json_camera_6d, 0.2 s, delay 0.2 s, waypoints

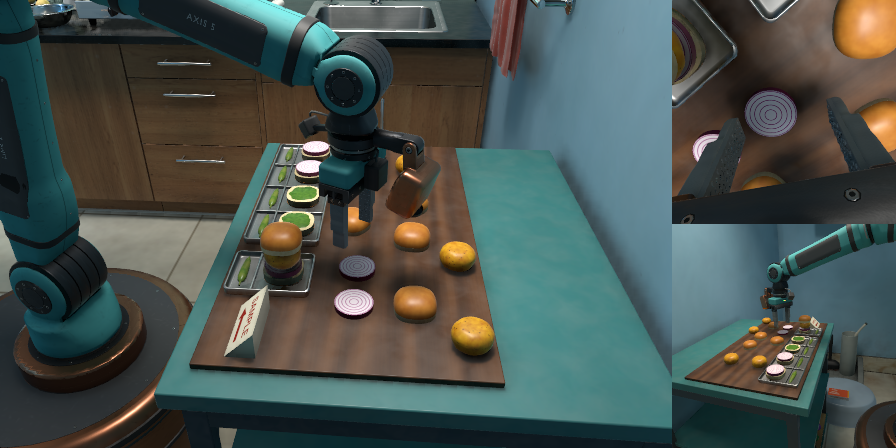R 26 3 804, 1 83 55, 51 -48 71, 67. Base. Camera 518, -1 -84 -55
{"arm": {"position": [0.026, 0.003, 0.804], "rotation": [-0.863, -0.271, 0.427, 0.506, -0.484, 0.714], "gripper": 0.067}, "base": [0.000, 0.000, 0.000]}

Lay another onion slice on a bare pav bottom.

{"arm": {"position": [0.032, 0.024, 0.790], "rotation": [-0.863, -0.270, 0.428, 0.505, -0.480, 0.717], "gripper": 0.067}, "base": [0.001, -0.001, 0.001]}
